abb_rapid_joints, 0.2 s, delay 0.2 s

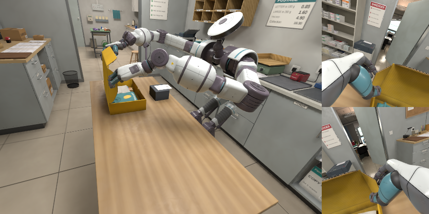R joints -36 128 75 90 73 -36 94, 964 -224 224, 34 66 -67, 90 -44 2, 38, tips 21 29 153, 30 89 155, 6 87 154. L joints 120 49 -70 90 62 -52 88, 969 202 223, 34 -65 -68, -89 -45 -2, 39, tips 21 -29 153, 30 -89 155, 6 -88 154. Torso joints 293. Base. Camera 1072 952 525, -37 -77 -52, -92 39 7
T_ROB_R: MoveAbsJ [-36.1,127.9,75.1,90.4,73.2,-36.4,94.0], vmax, fine, tool0;
T_ROB_R: g_MoveTo 38.2;
T_ROB_R: Set_thumb [21.2,29.4,153.1];
T_ROB_R: Set_index [29.8,88.9,154.7];
T_ROB_R: Set_middle [6.0,87.0,154.4];
T_ROB_L: MoveAbsJ [120.2,49.3,-70.5,90.3,61.8,-52.2,88.4], vmax, fine, tool0;
T_ROB_L: g_MoveTo 38.6;
T_ROB_L: Set_thumb [20.8,-29.1,152.7];
T_ROB_L: Set_index [29.7,-88.5,154.5];
T_ROB_L: Set_middle [5.7,-87.6,154.5];
Set_torso [293.3];
Set_base [0.0,0.0,0.0];

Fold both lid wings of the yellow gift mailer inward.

T_ROB_R: MoveAbsJ [-41.3,126.8,82.0,83.8,98.3,-33.1,60.6], vmax, fine, tool0;
T_ROB_R: g_MoveTo 45.3;
T_ROB_R: Set_thumb [21.2,24.9,153.0];
T_ROB_R: Set_index [29.8,89.6,154.7];
T_ROB_R: Set_middle [6.0,90.3,154.4];
T_ROB_L: MoveAbsJ [118.7,49.8,-67.4,83.9,81.6,-46.4,63.4], vmax, fine, tool0;
T_ROB_L: g_MoveTo 45.2;
T_ROB_L: Set_thumb [21.0,-25.0,152.7];
T_ROB_L: Set_index [29.8,-90.4,154.6];
T_ROB_L: Set_middle [5.8,-89.8,154.4];
Set_base [0.1,-0.1,0.0];
